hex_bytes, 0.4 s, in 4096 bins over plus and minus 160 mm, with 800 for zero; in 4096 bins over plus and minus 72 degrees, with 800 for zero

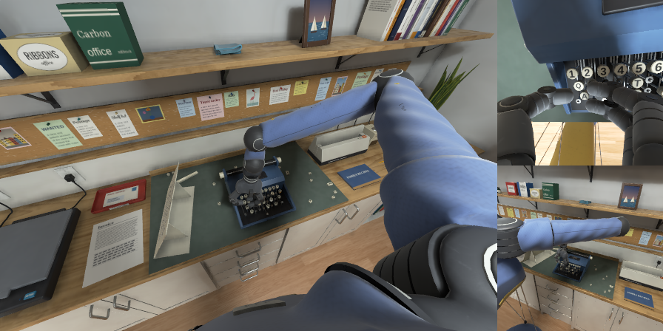R -17 708 451, -13 99 -2, 98 13 17, 18, tips 0 -22 159, 15 19 157, -15 20 160. Base. Head -20 45. Camera 801, 0 71 70, 100 0 0

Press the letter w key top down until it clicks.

8088076DA768804804DDA80080080080080F811800800800801802802800800
